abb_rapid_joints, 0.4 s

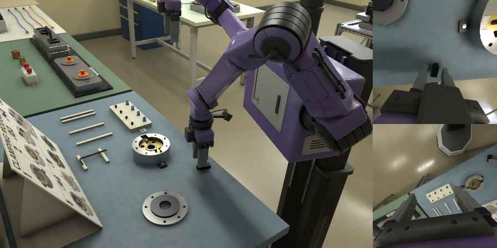R joints 170 76 50 114 15 -163 113, 344 -356 322, 0 0 -100, 0 100 0, 94. L joints 144 0 46 122 -29 -46 88, 334 9 42, -1 0 -100, 3 -100 -1, 36. Torso joints 705. Base. Camera 593 786 680, -22 -82 -53, -97 25 2
T_ROB_R: MoveAbsJ [169.7,75.5,50.2,113.6,15.3,-162.6,112.6], vmax, fine, tool0;
T_ROB_R: g_MoveTo 94.0;
T_ROB_L: MoveAbsJ [144.3,0.0,46.2,121.8,-28.5,-46.5,87.7], vmax, fine, tool0;
T_ROB_L: g_MoveTo 35.9;
Set_torso [705.4];
Set_base [0.0,0.0,0.0];

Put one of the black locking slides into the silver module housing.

T_ROB_R: MoveAbsJ [169.8,75.5,50.1,113.6,15.4,-162.6,112.6], vmax, fine, tool0;
T_ROB_L: MoveAbsJ [142.0,-3.8,44.0,120.9,-31.7,-41.4,87.4], vmax, fine, tool0;
